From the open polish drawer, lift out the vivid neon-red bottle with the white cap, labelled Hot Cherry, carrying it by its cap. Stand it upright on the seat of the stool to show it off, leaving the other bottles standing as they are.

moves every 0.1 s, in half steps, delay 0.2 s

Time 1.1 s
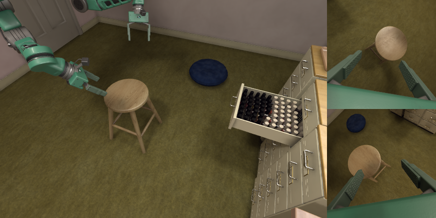C551 R425635396550581530551501414104e329602444 L460636494495586449402485484104e373599548

hold
B500501498
B501503492
B503507484
B505511475
B507514467
B508517459
B509520452
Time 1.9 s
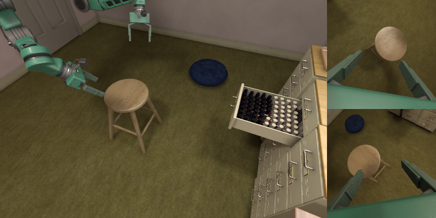C551 R423635395552581527546501411104e329602449 L462636490493586450402485489104e380599550

B511523445
B513525439
B514528433
B515530428
B516531424
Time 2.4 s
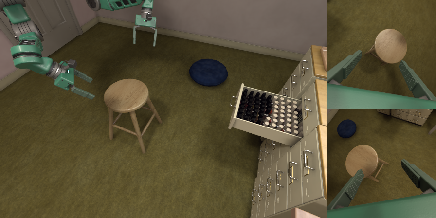C551 R414636392556581518530501405104e331602460 L469636480484586452401485506104e396599552

B517533419
B517534417
B518535414
B518535415
B518535414
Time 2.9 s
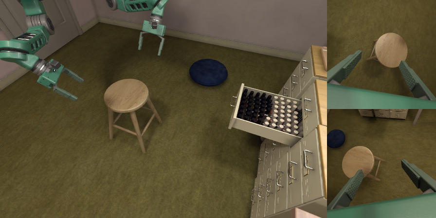C551 R399635391559581502502501400104e338602480 L477636460471586458407485533104e427599550

B518535413
B518535414
B518534417
B517533420
B516532422
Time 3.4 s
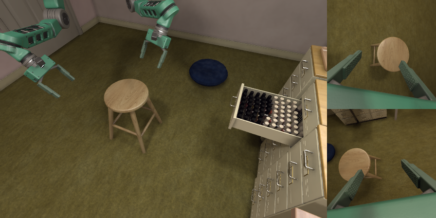C551 R384635395557581484471501404104e353602498 L479636437460586469422485560104e459599538

B515529429
B514527434
B512525439
B511523445
B509520453
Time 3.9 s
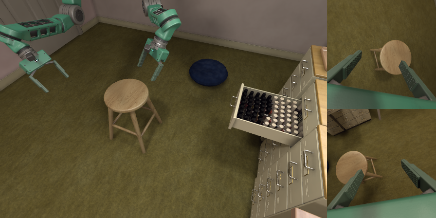C551 R371636402550581469447501415104e369602509 L474636416453586481441485579104e482599519

B508517460
B506514466
B505510475
B503506484
B502503492
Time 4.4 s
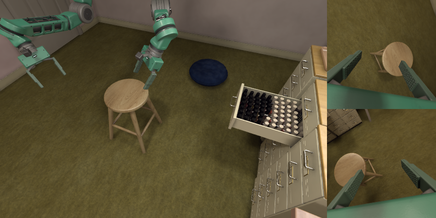C551 R365635408544581461433501426104e381602514 L469636405451586489455485588104e494599505

hold
hold
hold
R500506500 L500506500
R500516500e500516500 L500516500e500516500
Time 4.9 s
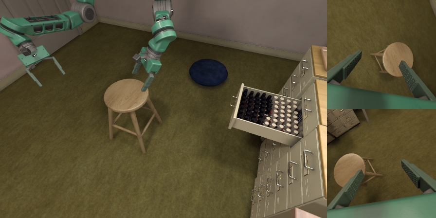C551 R364635409543581460431501428104e383602515 L467636403450586490458485589104e495599502

R500532500e500532500 L500532500e500532500
R500546500e500544500 L500548500e500544500
R500554500e502546501 L500554500e499546502
R500550500e502546501 L500550500e500546500
R500550500e502548501 L500548500e500548500
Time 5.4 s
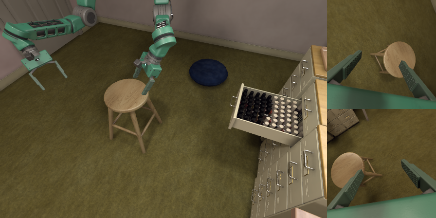C551 R364643409543581460431501428104e383607515 L467643403450586490458485589104e495604502

R500548500e500548500 L500548500e500548500
R500548500e500548500 L500548500e500548500
R500544500e500546500 L500546500e500546500
R500542500e500544500 L500544500e500544500
R500544500e500544500 L500544500e500544500
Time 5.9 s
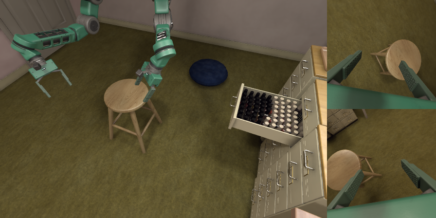C551 R364655409543581460431501428104e383619515 L467656403450586490458485589104e495616502

R500544500e500544500 L500542500e500544500
R500538500e500544500 L500536500e501544498
R500522500e498534499 L500522500e501534498
hold
hold
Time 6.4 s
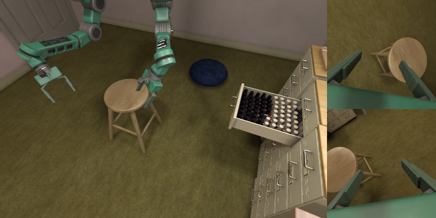C551 R364665409543581460431501428104e383630515 L467666403450586490458485589104e495627502

hold
hold
hold
L517498497500496500494
L538494493498490499487
L564490489498482499500
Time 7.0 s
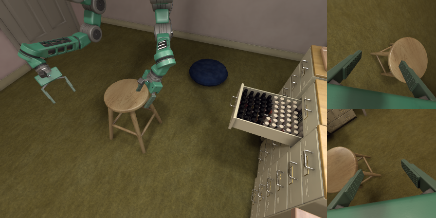C551 R364665409543581460431501428104e383632515 L467666403450586490458485589104e495629502

L581486485496478498481
L598486482496474498500
L609484480496472498487
L616486479497470497500
L616486479497468497492
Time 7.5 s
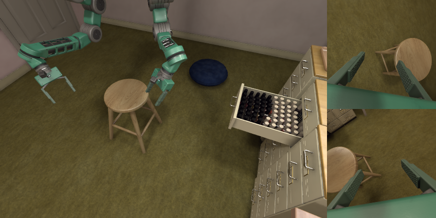C551 R363665409543581460431501428104e383632515 L486663400453586480443488581084e493628502

L616488479495468496500e500506476
L617488482495468498492e503508473
L617490482495470496500e509506469
L618488480497470497492e515502465
Re500498500 L615490481497470497500e522504466
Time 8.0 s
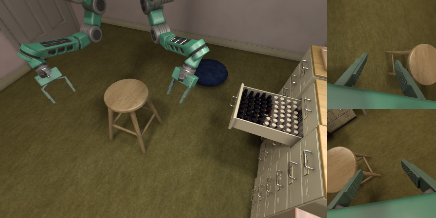C551 R363666409543581460431501428104e383632515 L511660396461586467425491566068e493628497

L617492482495468498492
L619494483495468496500
L619496483497468497492
L619494483497470497500
L619496483495470498492
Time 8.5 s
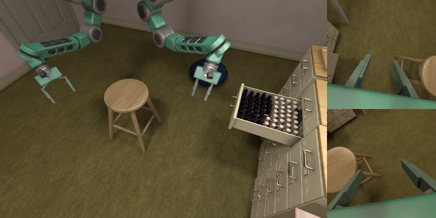C551 R363665409543581460431501428104e383632515 L544658391474585455409494542052e500628487

L618496484495468496500
L618498484495468496492
L619498483495468496500
L621502483495468498492
L621500483495470496500
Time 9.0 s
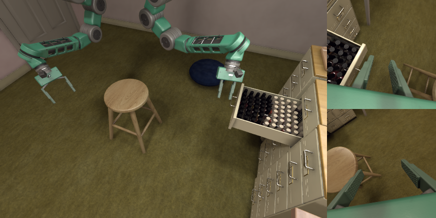C551 R363665409543581460431501428104e383632515 L570656388487584447402497519037e509627481

L618502484497470497492
L619504483497468497500
L621506483495468498500
L620506481495468496500
L619508483495468496500
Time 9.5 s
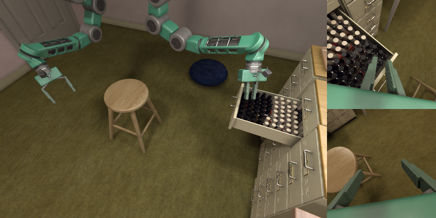C551 R363665409543581460431501428104e383632515 L603657385504582443400498491023e525624472

L618512480495468496500
L617514482495468496500
L616518479497470497500
L609522476497472497500
L586528473497482497500
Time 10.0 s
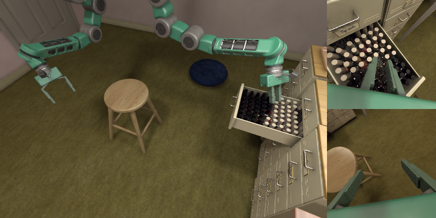C551 R363665409543581460431501428104e383632515 L629659381519580443405499468023e537619466

L562532473
L535534476
L518534479
L505530483
L500522489
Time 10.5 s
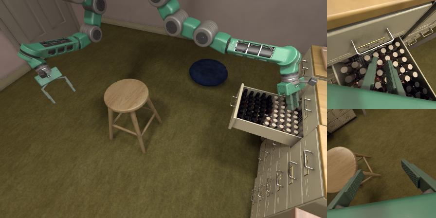C551 R364665409543581460431501428104e383632515 L649666376527579445410500456023e551610459

L501512494
Re500498500 L499508497e501508498
Le500508500
L498502499
hold
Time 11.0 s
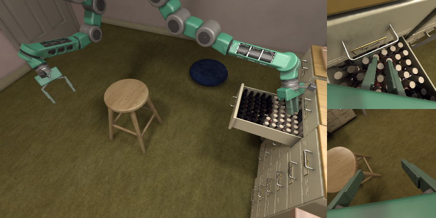C551 R364665409543581460431501428104e383632515 L650671374528579445410500456023e552610457

hold
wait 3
L499500497
hold
hold
hold
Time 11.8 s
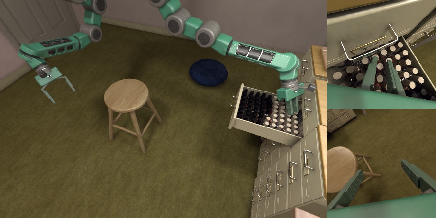C551 R364665409543581460431501428104e383632515 L650671374528579445410500456023e552610457

L500504500
L498508499
L498512499
L498514499
L500514500
L500514500
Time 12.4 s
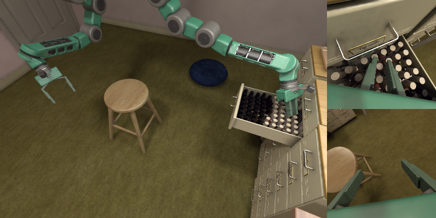C551 R363665409543581460431501428104e383632515 L650673374528579445410500456023e552610457

L502514501
L500514500500498500490
L500508500
L500504500500500500500
hold
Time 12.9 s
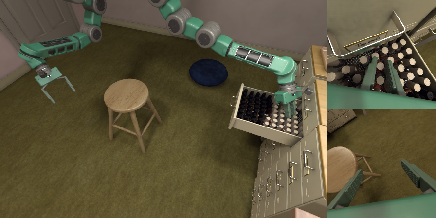C551 R364665409543581460431501428104e383632515 L650676374528579445411500455023e552611457

hold
hold
hold
hold
hold
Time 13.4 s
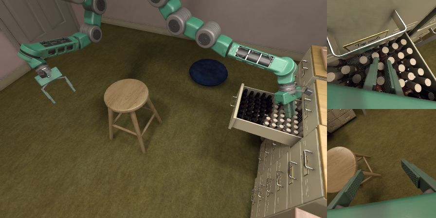C551 R364665409543581460431501428104e383632515 L650676374528579445411500455018e552611457

L500500500500500500494
hold
hold
L500488500
L500474500
L498454499498500495500
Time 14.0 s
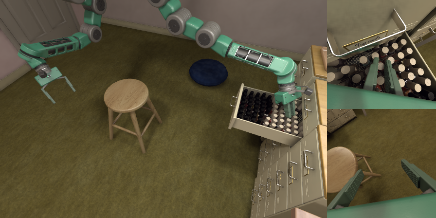C551 R364665409543581460431501428104e383632515 L650676374528579445411500455017e552611457

L495444502496500489500
L489442504492500483500
L486448507490500483500
L486452507489500480500
L484446506489500480500
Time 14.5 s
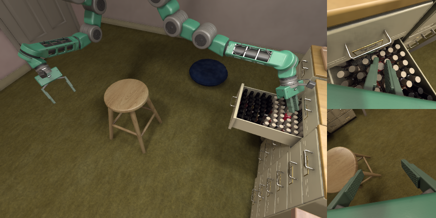C551 R364665409543581460431501428104e383632515 L649665374534574442411506455017e545616461

L473444508492502483500
L457442514497506488500
L429454523501512494500
L406470530503516497500
L391484535504518500500
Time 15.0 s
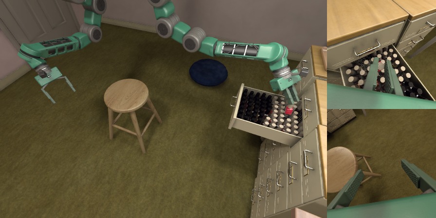C551 R364665409543581460431501428104e383632515 L643652376543566438412515456017e536622466

L384490536505522502500
R500500500 L382494535507526503500
L382498535507528503500
L379502536508530506500
L377506535510532507500
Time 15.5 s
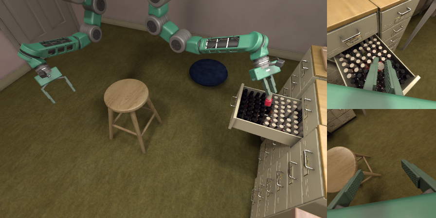C551 R363665409543581460431501428104e383632515 L617647384533567434406518471017e519628476

L377506535510534507500
L376508537509536509500
L378510538509536509500
L376512537511538509500
L374512538510538511500
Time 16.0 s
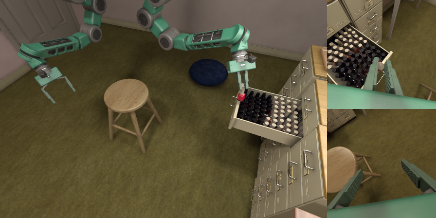C551 R364665409543581460431501428104e383632515 L587647393513573433401515497017e504630486

L376514539509540510500
L377516540507540510500
L377516542507542510500
L377514542507540510500
L379516541506540507500
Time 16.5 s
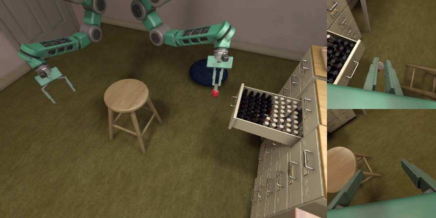C551 R364665409543581460431501428104e383632515 L556650402487578439405508529017e491627495

L379518541504540506500
L378518543504540506500
L378520544502540505500
L379520545503540503500
L379520545501538503500
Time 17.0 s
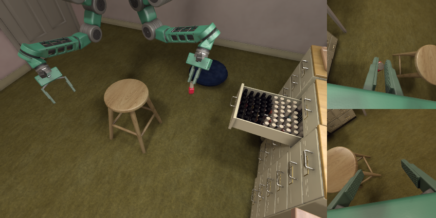C551 R363665409543581460431501428104e383632515 L524654413464579451421502561017e478626508

L382520544501538503500
L382522544501538503500
L382522544501536503500
L382524544501534503500
L384524545501532503500
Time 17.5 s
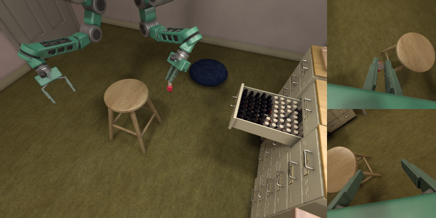C551 R363665409543581460431501428104e383632515 L495658424450579465444501583017e475628524

L384526545502532501500
L387526544500530500500
L388530545499528502500
L388532545501528503500
L389534543502526501500
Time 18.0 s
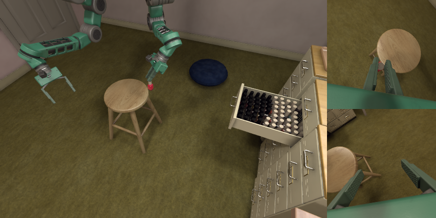C551 R363665409543581460431501428104e383632515 L469663433443579479465500594017e486627538

L388536540500524500500
L393542538499520502500
L400548539501518503500
L416550533501514503500
L437550525500510500500
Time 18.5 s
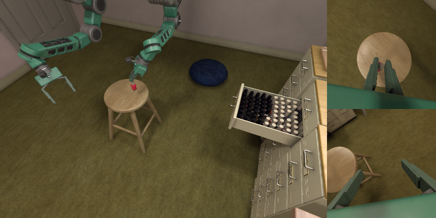C551 R364665409543581460431501428104e383632515 L442671443440579491485501599017e512628537

L460546515500506500500
L479538508
hold
L499508502
hold
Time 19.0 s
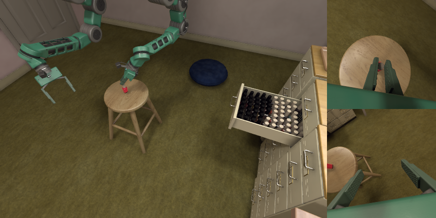C551 R364665409543581460431501428104e383632515 L428682448439579496493500600017e522632528

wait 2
L500504500
L500508500
L500512500
Re500498500 L500512500e498512499
L500512500
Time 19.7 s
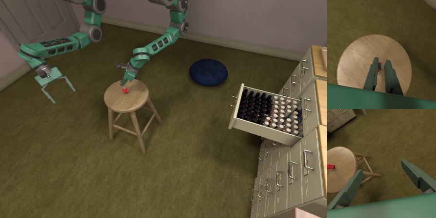C551 R364665409543581460431501428104e383632515 L428684448439579496493500600017e522632528

L500510500
R500500500 L500500500
hold
hold
hold
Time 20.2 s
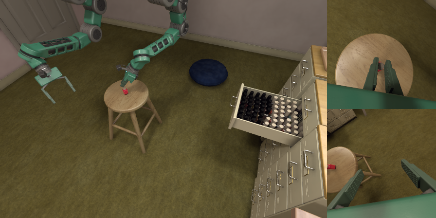C551 R364666409543581460431501428104e383632515 L428685448439579495493500600017e522634528

hold
hold
L500500500500500500510
hold
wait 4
L500498500500500500518
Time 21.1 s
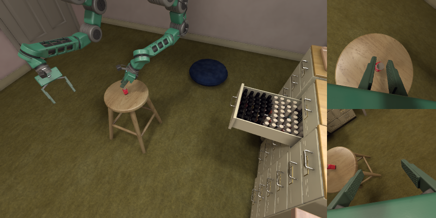C551 R364666409543581460431501428104e383632515 L428685448439579495493500600027e522634528

L501488498
Re500498500 L503474499500500500530e497508501
L509456500
L519442502500500500531
L528436501
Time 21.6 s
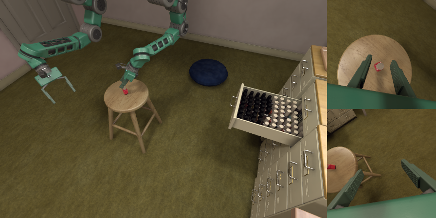C551 R363666409543581460431501428104e383632515 L429681448439579495493500600057e522635528

L534440502500500500530
L531452503
L525466502
L515482500
L507492499
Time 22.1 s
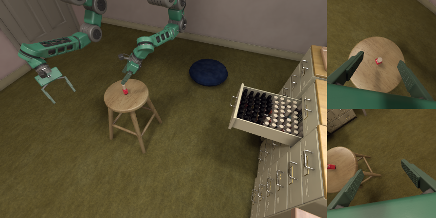C551 R364666409543581460431501428104e383632515 L436667448438579495493501600096e519630535

hold
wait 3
L499500502
hold
hold
hold
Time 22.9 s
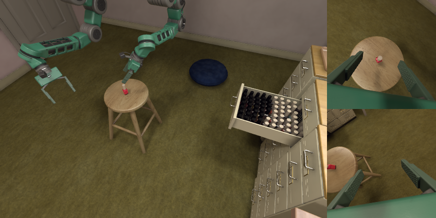C551 R364666409543581460431501428104e383632515 L437666448438579495493501600096e518630535

hold
hold
hold
hold
hold
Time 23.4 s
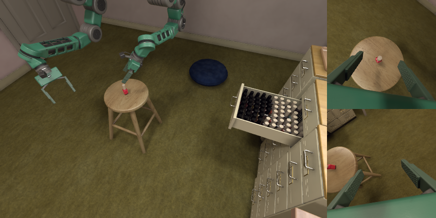C551 R364666409543581460431501428104e383632515 L437666449438579495493501600096e518630535

hold
hold
hold
hold
hold
